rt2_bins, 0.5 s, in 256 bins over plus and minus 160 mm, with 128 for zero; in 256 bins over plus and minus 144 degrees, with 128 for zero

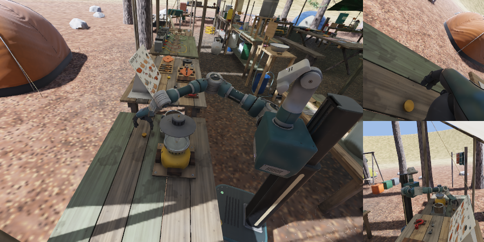R 699 4 825, 0 -1 -100, 100 6 0, 75, tips 15 1 124, 24 92 125, 7 92 125, -10 40 66, -22 39 59. Camera 329 628 1441, 19 -76 -62, -95 -30 8

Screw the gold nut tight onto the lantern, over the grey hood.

0 129 128 115 128 128 128 59 128 131 128 128 126 128 128 125 128 128 128 128 128 128 128
